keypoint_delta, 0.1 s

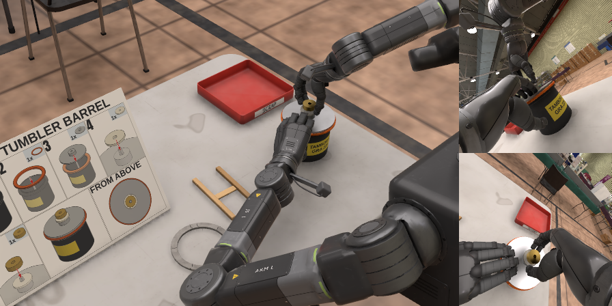R 201 921 1236, 1 100 -1, -51 1 86, 37, tips 15 20 125, 24 72 125, 7 72 125, -10 42 59, -22 40 54. L 187 977 1170, 25 60 76, -21 80 -56, 60, tips 15 -9 125, 21 -84 125, 4 -85 125, -12 -85 122, -27 -87 109. Base. Camera 1062, 0 66 75, 100 -1 0

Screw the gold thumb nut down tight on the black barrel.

R501501501516499518479499482t500500500i500500500m499501500r500498505l501499504 L501516504502497498496525487t500500500i500511500m501528493r500500500l500500500
